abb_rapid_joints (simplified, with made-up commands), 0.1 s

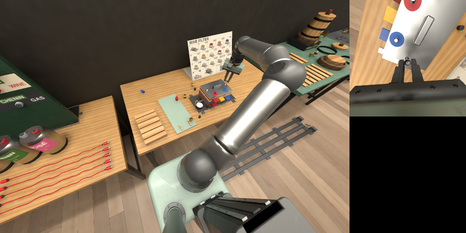R joints -101 -52 -126 73 -41 75 34, 443 -471 157, 0 1 -100, 86 51 0, 14. Torso joints 498. Base. Camera -3 121 677, 51 -23 -83, -41 -91 0
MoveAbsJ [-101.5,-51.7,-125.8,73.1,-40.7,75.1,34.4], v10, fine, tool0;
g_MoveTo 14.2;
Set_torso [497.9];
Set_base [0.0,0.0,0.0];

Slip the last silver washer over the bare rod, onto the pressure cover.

MoveAbsJ [-101.7,-52.4,-126.4,73.2,-41.5,74.0,35.1], v80, fine, tool0;
g_MoveTo 10.2;
Set_base [0.0,0.1,0.0];
